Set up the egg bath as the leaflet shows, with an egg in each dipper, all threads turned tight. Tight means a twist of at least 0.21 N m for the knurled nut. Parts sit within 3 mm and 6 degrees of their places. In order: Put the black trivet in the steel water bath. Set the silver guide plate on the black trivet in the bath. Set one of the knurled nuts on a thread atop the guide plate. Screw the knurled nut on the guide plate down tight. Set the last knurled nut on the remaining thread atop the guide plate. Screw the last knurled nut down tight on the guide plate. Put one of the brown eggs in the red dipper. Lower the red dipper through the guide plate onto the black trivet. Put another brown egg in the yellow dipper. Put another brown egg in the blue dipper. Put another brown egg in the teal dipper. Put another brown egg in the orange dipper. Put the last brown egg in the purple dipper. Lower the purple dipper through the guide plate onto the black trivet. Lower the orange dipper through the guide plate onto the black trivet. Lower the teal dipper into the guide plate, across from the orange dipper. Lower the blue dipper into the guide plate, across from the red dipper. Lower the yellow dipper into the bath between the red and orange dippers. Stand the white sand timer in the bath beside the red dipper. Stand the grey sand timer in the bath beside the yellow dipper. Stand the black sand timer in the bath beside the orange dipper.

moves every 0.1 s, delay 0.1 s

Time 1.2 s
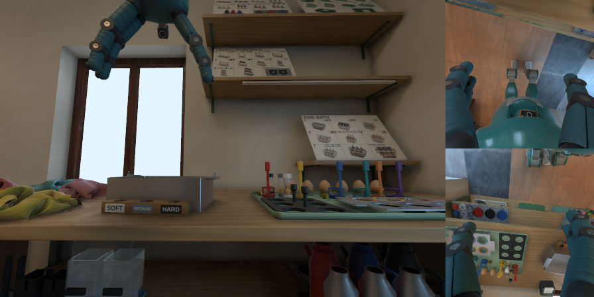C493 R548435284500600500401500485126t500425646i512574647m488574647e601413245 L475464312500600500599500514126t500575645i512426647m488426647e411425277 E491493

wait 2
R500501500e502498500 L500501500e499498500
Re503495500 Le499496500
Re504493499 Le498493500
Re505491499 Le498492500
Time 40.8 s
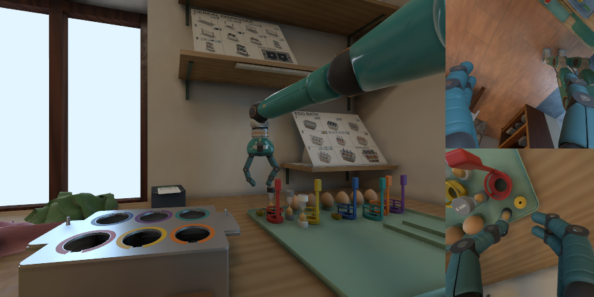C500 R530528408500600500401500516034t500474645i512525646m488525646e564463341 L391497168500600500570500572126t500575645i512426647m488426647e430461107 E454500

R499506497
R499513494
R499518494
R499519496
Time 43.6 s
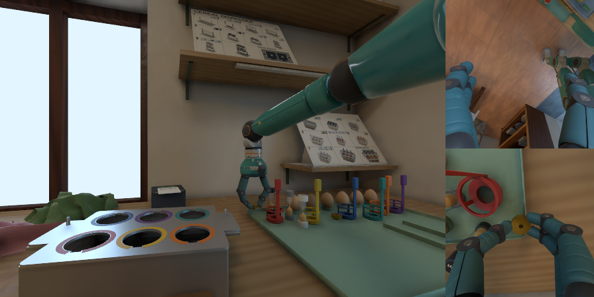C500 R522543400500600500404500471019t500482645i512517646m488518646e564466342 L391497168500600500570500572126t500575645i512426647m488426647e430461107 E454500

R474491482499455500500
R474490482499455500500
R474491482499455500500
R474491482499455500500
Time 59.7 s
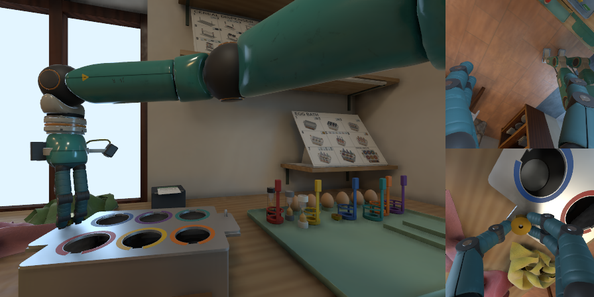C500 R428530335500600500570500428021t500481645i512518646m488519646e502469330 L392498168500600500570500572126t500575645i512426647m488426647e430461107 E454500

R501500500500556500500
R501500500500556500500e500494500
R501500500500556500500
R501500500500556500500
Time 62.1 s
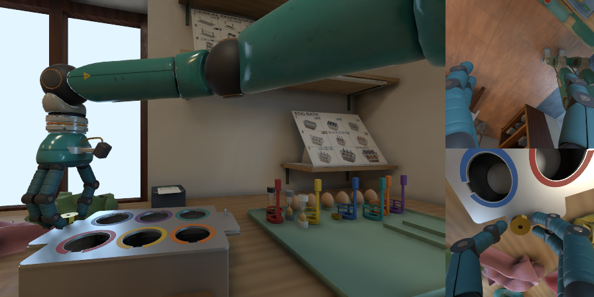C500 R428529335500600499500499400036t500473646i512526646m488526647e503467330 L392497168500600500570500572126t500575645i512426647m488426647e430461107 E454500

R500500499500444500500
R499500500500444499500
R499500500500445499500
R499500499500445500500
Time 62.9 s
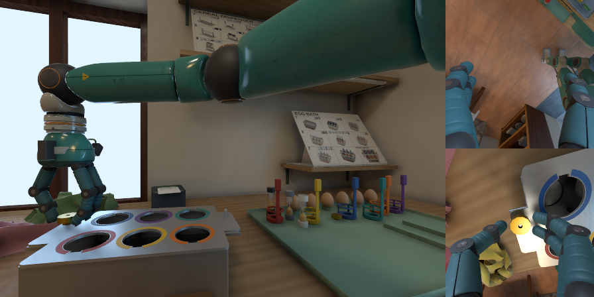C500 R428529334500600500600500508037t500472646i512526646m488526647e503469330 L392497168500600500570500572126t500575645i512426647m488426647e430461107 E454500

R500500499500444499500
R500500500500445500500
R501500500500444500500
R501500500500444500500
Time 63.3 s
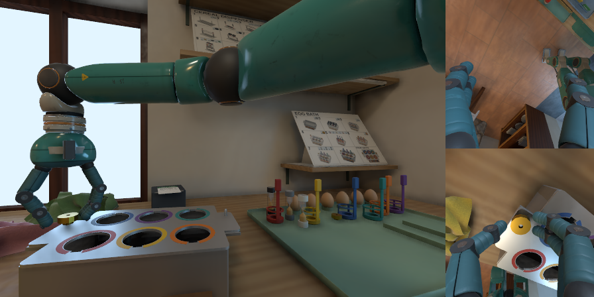C500 R428529334500600500562500578037t500472646i512526646m488526647e502470330 L392497168500600500570500572126t500575645i512426647m488426647e430461107 E454500

R501500500499444500500
R501500500499445499500
R500500500500444500500
R500500500500444500500
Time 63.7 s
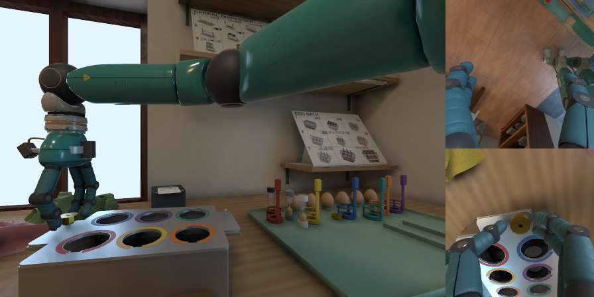C500 R428529334500600500485500599037t500472646i512526646m488526647e503471331 L392497168500600500570500572126t500575645i512426647m488426647e430461107 E454500

R501500500500444499500
R501500500500444499500t500504500i500496500m500495500
R500500500499444500500t500505500m500494500
R500499501499449500500t500505500i500495500
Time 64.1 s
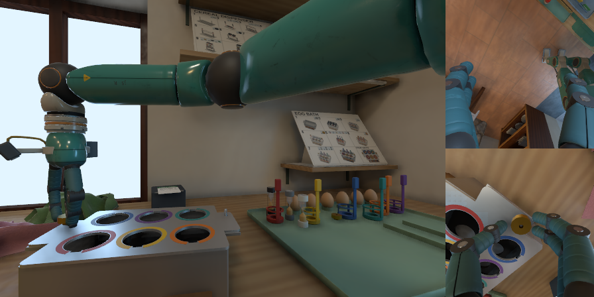C500 R429529334500600500417500555034t500474646i512525646m488524647e503471331 L391497168500600500570500572126t500575645i512426647m488426647e430461107 E454500

R500499501500467500500t500505500i500496500m500495500
R500500500t500504500i500496500
R500500500500498500500t500503499i500498500m500497499
R500500500t500506498i500496499m500495498
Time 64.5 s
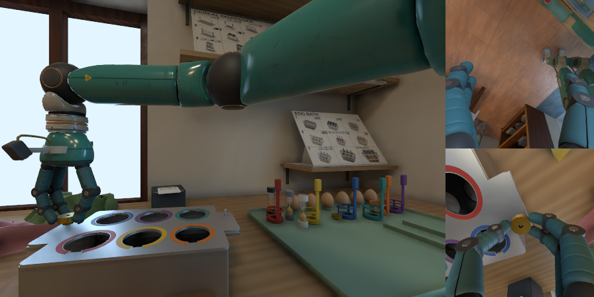C500 R429529334500600500402500519024t500479645i512520647m488519647e503472331 L392497168500600500570500572126t500575645i512426647m488426647e430461107 E454500

hold
Rt500506498i500495498m500495498
Ri500496499m500495499
Rt500506498
R500500500500504500500i500496499
R500500499500523500500e499496499
R500500499500544500500t500507498m500494498
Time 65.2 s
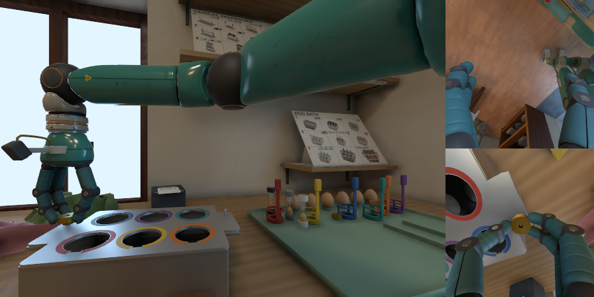C500 R429529334500600500403500525022t500480645i512520646m488518647e503472331 L392497168500600500570500572126t500575645i512426647m488426647e430461107 E454500

R500500499500554500500i500495499
R499500499500556500500
R499500499501556500500t500508497i500494498m500493498
R499500500501556500500
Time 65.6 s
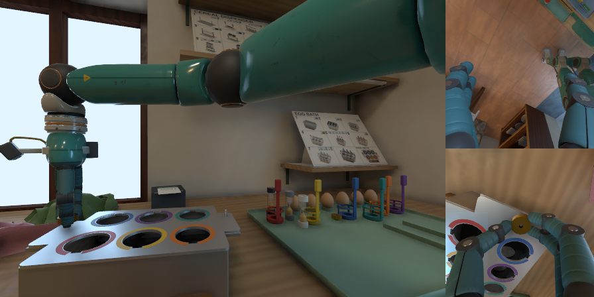C500 R428529334500600500449500586022t500480645i512520646m488518646e503471331 L392498168500600500570500572126t500575645i512426647m488426647e430461107 E454500

R499500500500556501500
R500500500500556501500
R500500500500556500500
R499500500500556500500
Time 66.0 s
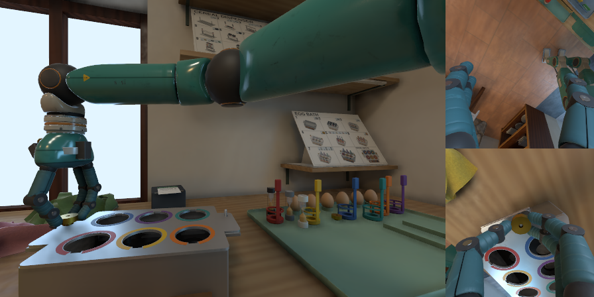C500 R428529334500600500529500596021t500481645i512519646m488518646e503471331 L392498168500600500570500572126t500575645i512426647m488426647e430461107 E454500

R499500500501556500500
R500500500501556500500e500495499
R500500501500556501500
R500500501500557501500
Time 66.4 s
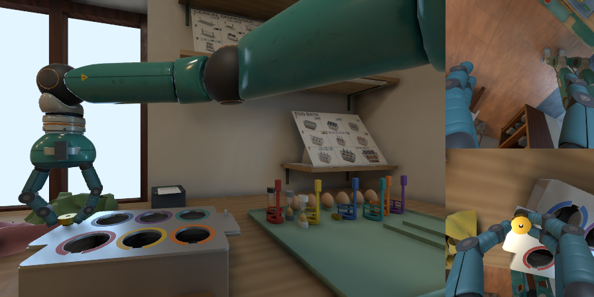C500 R428529334500600500590500543021t500481645i512519646m488518646e502470330 L392498168500600500570500572126t500575645i512426647m488426647e430461107 E454500

R500500501500557500500
R500500501500556500500
R501500500501556500500
R501500500501556500500
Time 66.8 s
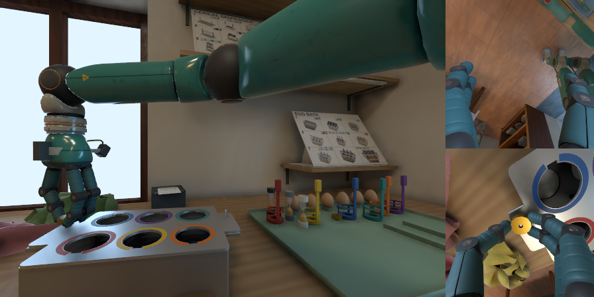C500 R428530335500600500593500463021t500480645i512519646m488518646e503469330 L392498168500600500570500572126t500575645i512426647m488426647e430461107 E454500

R501500501500556500500
R501500500500557500500
R501500500500556500500e500494500
R501500500500556500500
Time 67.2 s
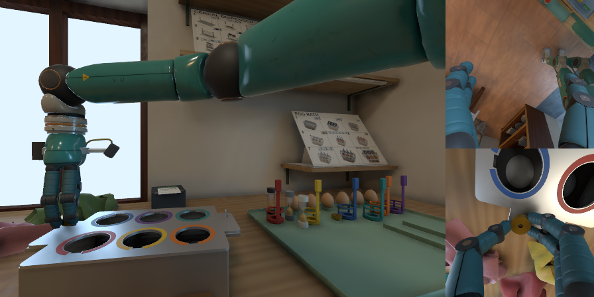C500 R428530335500600500535500406021t500480645i512519646m488517646e503468330 L392498168500600500570500572126t500575645i512426647m488426647e430461107 E454500

R501500500501556500500
R501500500501557500500
R501500500500556501500
R501500499500556501500
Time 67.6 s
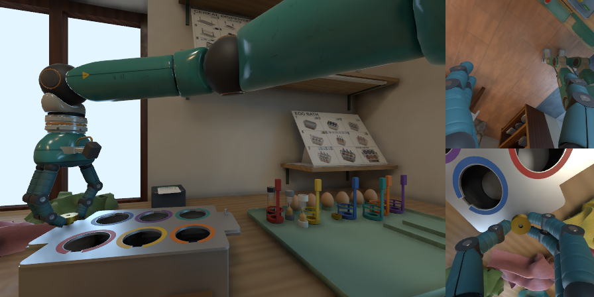C500 R428529335500600500454500411021t500480645i512519646m488518646e502466330 L392497168500600500570500572126t500575645i512426647m488426647e430461107 E454500

R501500499500556500500
R501500499500553500500
R501500499500534500500
hold
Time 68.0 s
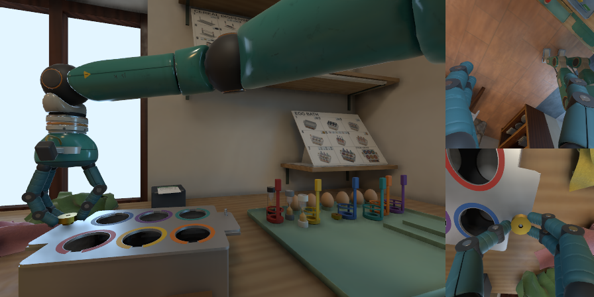C500 R428529335500600500405500468021t500480645i512519646m488518646e503465330 L391497168500600500570500572126t500575645i512426647m488426647e430461107 E454500

R500500500
hold
Rt500506498i500496499m500495498
R500500500500499500500t500502500i500499500m500498500
R500500500500498500500t500499500i500501500m500501500
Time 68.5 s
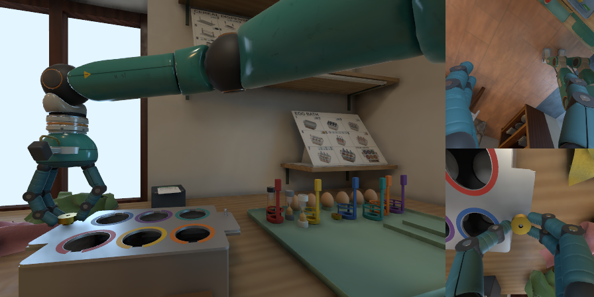C500 R428529335500600500404500472021t500480645i512519646m488518646e503465330 L392497168500600500570500572126t500575645i512426647m488426647e430461107 E454500

R500500500500498500500t500498500i500502500m500502500
R500500500500494500500t500497500i500503500m500504500
R500500500500476500500t500496500i500504500m500505500
R500500500500456500500t500495500i500505500m500507500
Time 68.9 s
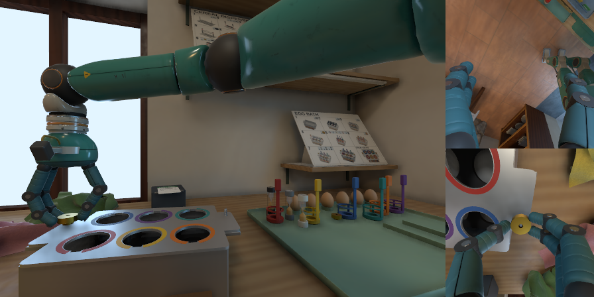C500 R428529335500600500405500468026t500478645i512521646m488520647e503465330 L392497168500600500570500572126t500575645i512426647m488426647e430461107 E454500

R500500500500446500500m500505500
R500500501500444499500
R500500501500445499500
R499501500500445500500t500499500
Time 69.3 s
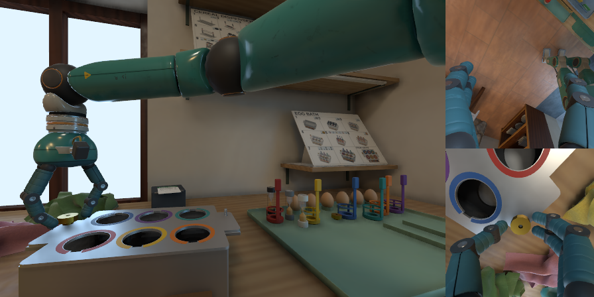C500 R428529335500600500451500413036t500473645i512526646m488526647e503466330 L392497168500600500570500572126t500575645i512426647m488426647e430461107 E454500

R499500499500444500500
R499500500500444500500
R499500500500444500500
R499500500500444499500
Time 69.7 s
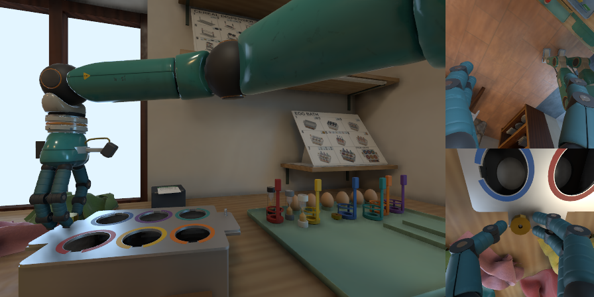C500 R428529335500600500530500405037t500473645i512526646m488526647e503468330 L392497168500600500570500572126t500575645i512426647m488426647e430461107 E454500

R500500499500444499500
R500500499499444499500
R500500500499445500500
R500500499500445500500
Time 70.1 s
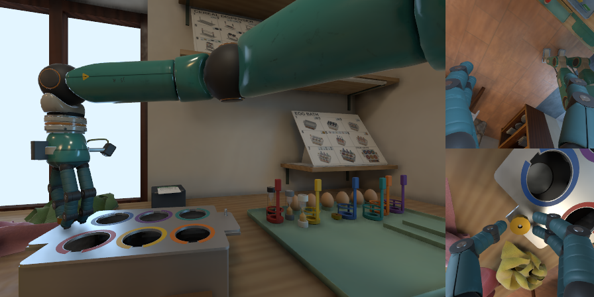C500 R428529335500600500591500458037t500472645i512526646m488526647e502469330 L392497168500600500570500572126t500575645i512426647m488426647e430461107 E454500

R500500500500444500500
R500500500500444500500
R500500499500444500500
R500500499500444499500
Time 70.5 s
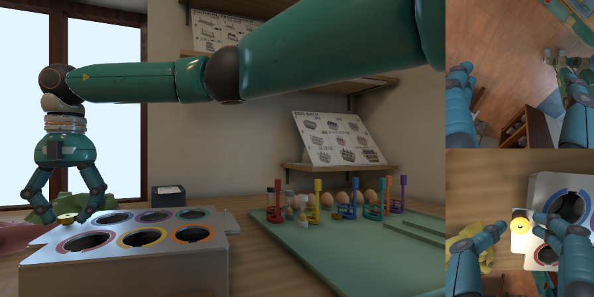C500 R428529334500600500593500538037t500472645i512526646m488526647e503470331 L391497168500600500570500572126t500575645i512426647m488426647e430461107 E454500

R500500499499444499500
R500500500499444500500
R501500500500444500500
R501500500500445500500
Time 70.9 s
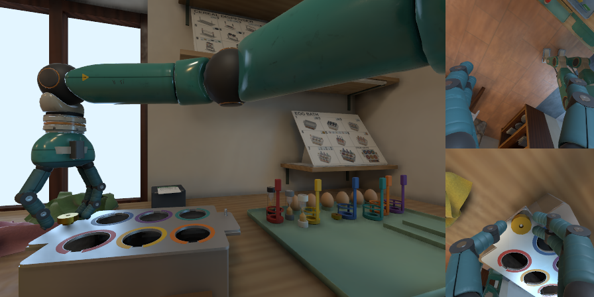C500 R428529334500600500535500594037t500472645i512526646m488526647e503471331 L391497168500600500570500572126t500575645i512426647m488426647e430461107 E454500

R501500500500445500500
R500500501500444499500
R500500500500444499500
R500500500499444499500t500504500i500497500m500496500
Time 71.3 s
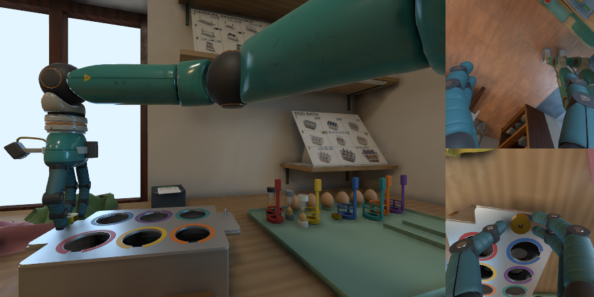C500 R428529334500600500455500589037t500472645i512526646m488526647e503471331 L392497168500600500570500572126t500575645i512426647m488426647e430461107 E454500

R501500501499444500500i500496500m500495500
R500500500499448500500t500504500m500495500
R500500500500468500500t500504500i500496500m500495500
R500500500500488500500t500504500i500496500m500496500
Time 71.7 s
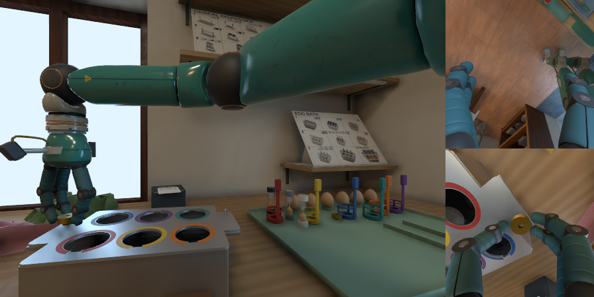C500 R428529334500600500404500529030t500476645i512523646m488522647e503472331 L392497168500600500570500572126t500575645i512426647m488426647e430461107 E454500

Rt500504500i500496500
Rt500502499i500499500m500498499
Rt500504498i500498499m500496498
Rt500502499i500500499m500497499
Rt500503499i500498499m500496499
Ri500498500
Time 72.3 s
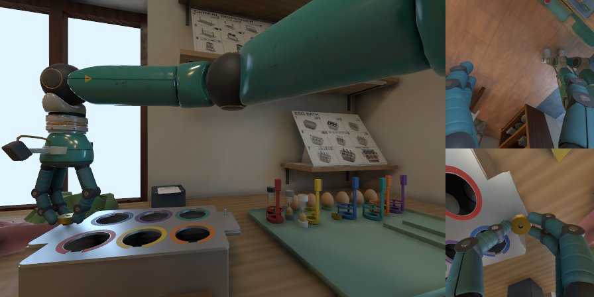C500 R428529334500600500402500519023t500480645i512520646m488519646e503472331 L391497168500600500570500572126t500575645i512426647m488426647e430461107 E454500

R500500500500504500500t500505499i500497500m500495499e500496499
R500500500501523500500
R500500499501544500500m500495499
R500500499500554500500i500497499
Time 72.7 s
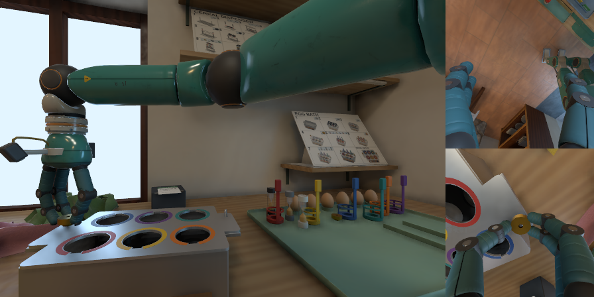C500 R429530334500600500409500541021t500480645i512519646m488518646e503471331 L392498168500600500570500572126t500575645i512426647m488426647e430461107 E454500

R499500500500556501500t500505499m500495499
R499500500500556501500
R500500500500556500500
R499500500500556500500t500506498i500496499
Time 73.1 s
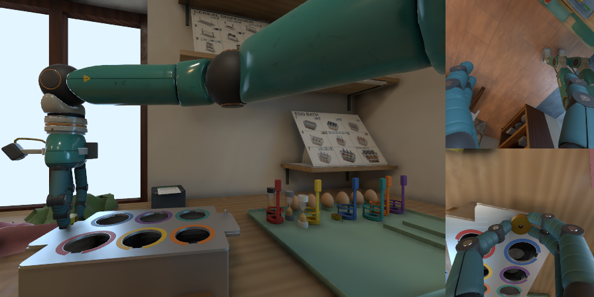C500 R428530334500600500468500595021t500481645i512519646m488518647e503471331 L392498168500600500570500572126t500575645i512426647m488426647e430461107 E454500

R499500500501557500500t500505498i500497499
R500500500501556500500
R500500500500556501500t500506498i500496499m500494498
R500501501500556501500t500505498i500497499m500495498
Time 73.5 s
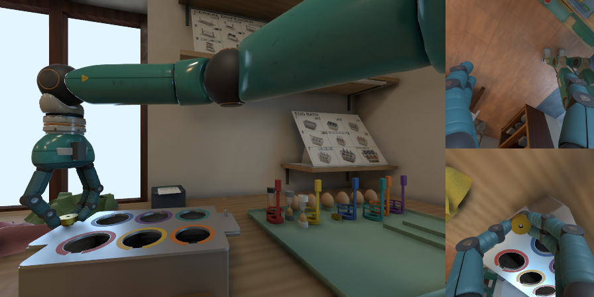C500 R428530334500600500548500588021t500481645i512519646m488518647e503471330 L392498168500600500570500572126t500575645i512426647m488426647e430461107 E454500

R500501501500557500500t500504499m500496499e499495499
R500500500501557500500t500505498m500496499
R500500500501556500500t500506498i500497499m500495499
R500500501500556500500t500507498i500496499
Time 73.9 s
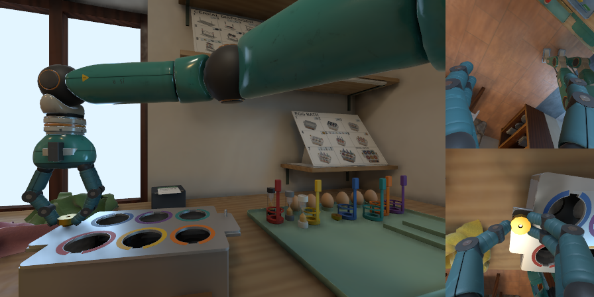C500 R428530334500600500597500523021t500480645i512518646m488518646e503469330 L391498168500600500570500572126t500575645i512426647m488426647e430461107 E454500

R500500501500556500500t500505499i500498500m500496499
R500500500500556501500t500506498i500497499
R501500500501557501500t500507498i500496499m500495498
R501501500500556500500m500494498
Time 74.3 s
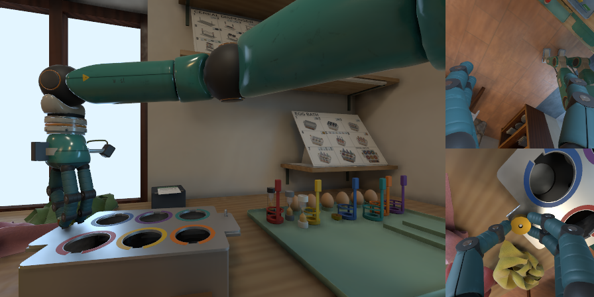C500 R428530335499600500583500444021t500480645i512519646m488518647e503469330 L392498168500600500570500572126t500575645i512426647m488426647e430461107 E454500

R501501500500556500500
R501500500500556500500t500506498i500497499m500496499
R501500500500556500500
R501501500500556500500t500507498m500495499
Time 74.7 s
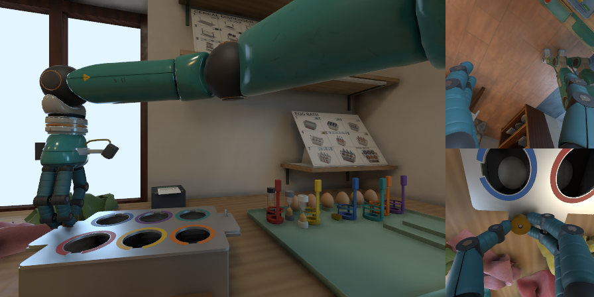C500 R428530335500600500515500401021t500480645i512518646m488518646e503468330 L392498168500600500570500572126t500575645i512426647m488426647e430461107 E454500

R501501500501557500500
R501500500501557500500
R501500499500556500500e500494499
R500501499500556501500
